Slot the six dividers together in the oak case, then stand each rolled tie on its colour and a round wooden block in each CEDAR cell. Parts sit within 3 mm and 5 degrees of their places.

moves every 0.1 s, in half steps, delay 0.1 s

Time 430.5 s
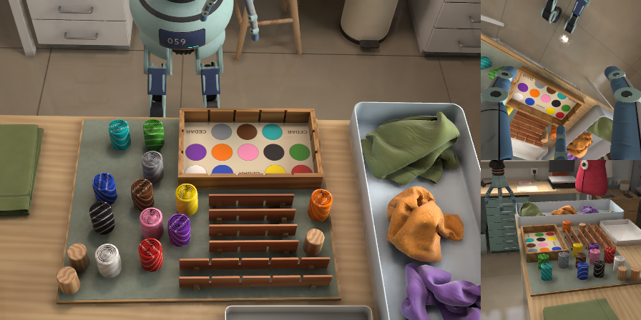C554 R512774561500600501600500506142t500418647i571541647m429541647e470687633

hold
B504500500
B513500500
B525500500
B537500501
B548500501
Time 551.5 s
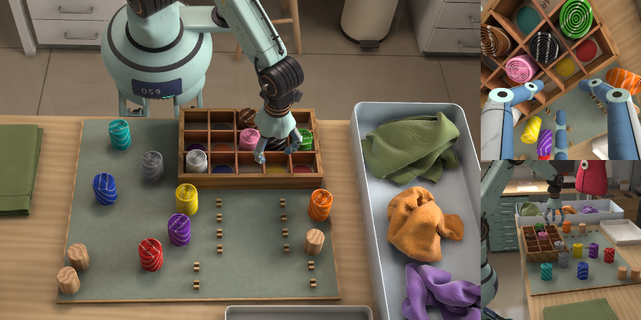C554 R530812483500600501540501408063t500461646i534520646m466520646e483706542

R420500429
R420502429498498501500
R420502429498498501500
R420500429
R420500429498498501500
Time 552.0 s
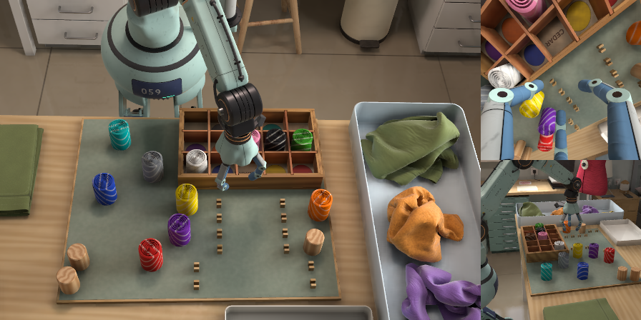C554 R510813466500600501542501409063t500461646i534520646m466520646e477709535

R420500429
R420500429499498503500
R420500429501496502500
R420500429
R420500429498498501500
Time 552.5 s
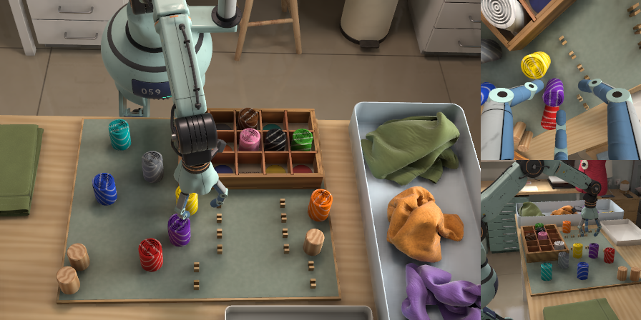C554 R486813444500600502544501410063t500461646i534520646m466520646e468718523

R420502429
R421504431498498501500
R430512439
R444522449
R467526471
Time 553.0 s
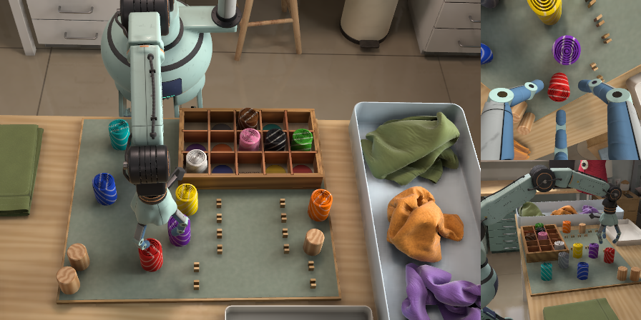C554 R466815426500600501545501411063t500461646i534520646m466520646e460733511

R488524489
R499512498
hold
R502500499
hold
hold
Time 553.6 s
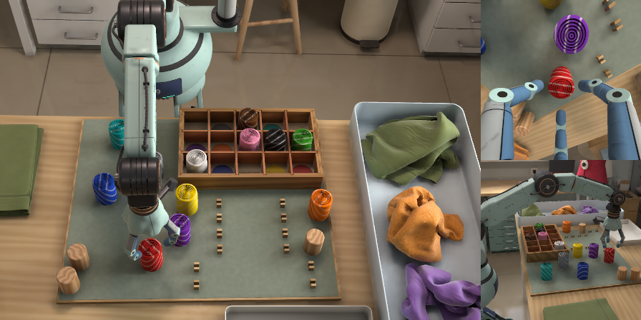C554 R465818425500600500545500411063t500461646i534520646m466520646e460736509

R500500500
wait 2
R500518500500498500500
R499534498m500499500
R501538497t500504499i495497499m505497499
R500530500t500504500i496498500m504498500
R501518502t500502500i499500500m501500500
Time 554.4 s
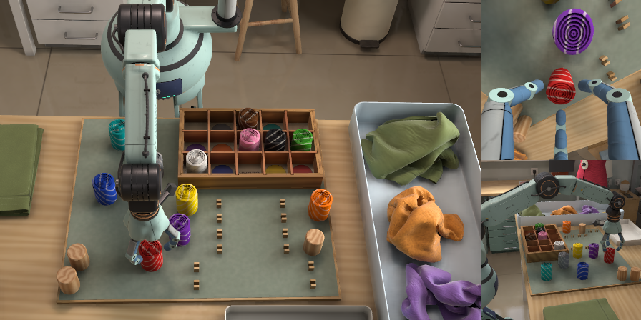C554 R465825425500600500546500411059t500462646i532519646m468518646e460738508

R500506500t500504499i495497499m506497499
Rt500504501i497498501m503498501
hold
Rt500503501i498498501m499501501
Rt500502499i496498499m504497499
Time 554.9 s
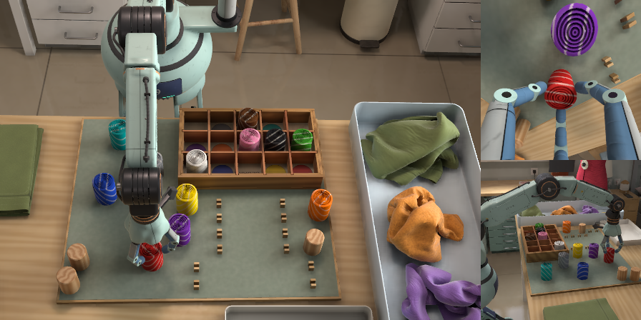C554 R465826425500600500546500411049t500467647i528516647m472516647e460738508

Rt500507497i490494496m511493496
Rt500512496i484491494m517490493
Rt500513496i485491494
hold
R500498500
R500484500
R501464502
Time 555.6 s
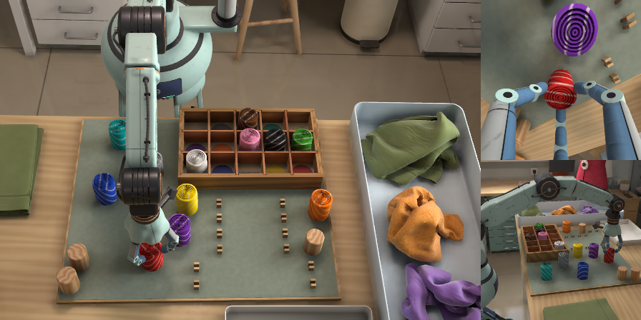C554 R465826425500600500546500411047t500468646i527516646m473516646e460738508

R504438505500498500500
R511420509500496500500
R527412519500494500500
R543418530502492499500
R562438543502490499500
